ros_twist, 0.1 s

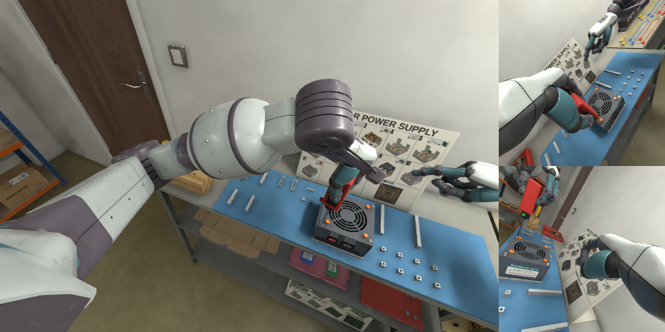R 661 -337 1045, 22 42 -88, 43 77 47, 0, tips 44 96 117, 40 136 150, 7 50 80. L 510 -63 1124, 0 -1 -100, -83 55 0, 34, tips 30 -30 153, 28 -88 154, 5 -82 153. Base. Head 20 46. Camera 139 29 1521, 66 24 -72, 34 -94 0

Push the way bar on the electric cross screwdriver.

right_twist: {linear: {x: 0.000, y: 0.000, z: 0.000}, angular: {x: 0.00, y: 0.00, z: 0.00}}
right_gripper: {position: 0.000}
right_thumb: {thumb_x: 0.000, thumb_y: 0.000, thumb_z: 0.000}
right_index: {index_x: 0.000, index_y: 0.000, index_z: 0.000}
right_middle: {middle_x: 0.000, middle_y: 0.000, middle_z: 0.000}
left_twist: {linear: {x: 0.000, y: 0.000, z: 0.000}, angular: {x: 0.00, y: 0.00, z: 0.00}}
left_gripper: {position: 0.019}
left_thumb: {thumb_x: -0.022, thumb_y: 0.000, thumb_z: 0.000}
left_index: {index_x: 0.000, index_y: 0.000, index_z: 0.000}
left_middle: {middle_x: 0.000, middle_y: 0.000, middle_z: 0.000}
cmd_vel: {linear: {x: 0.000, y: 0.000}, angular: {z: 0.00}}
head: {pan: 0.00, tilt: 0.00}
